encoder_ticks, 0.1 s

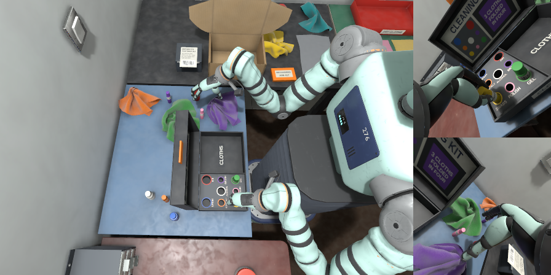R joints 28 -6 12 124 44 -136 43, 468 -222 152, 0 0 -100, 100 0 0, 81, tips 13 -10 103, 18 89 104, 3 90 105. L joints 17 31 -34 137 48 -124 92, 367 149 83, 0 0 -100, -100 0 0, 11, tips 14 -26 104, 18 -50 106, 4 -50 105. Torso joints 267. Base. Camera 488 243 870, -2 -39 -92, -100 1 2
2365,1982,2179,3462,2553,504,2542,81,13,-10,103,18,89,104,3,90,105,2239,2404,1657,3610,2599,641,3100,11,14,-26,104,18,-50,106,4,-50,105,267,0,0,2048

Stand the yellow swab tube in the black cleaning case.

2365,1982,2179,3462,2553,504,2542,81,13,-10,103,18,89,104,3,90,105,2233,2413,1646,3602,2577,672,3091,0,16,-42,99,17,-38,101,4,-45,103,267,0,0,2048
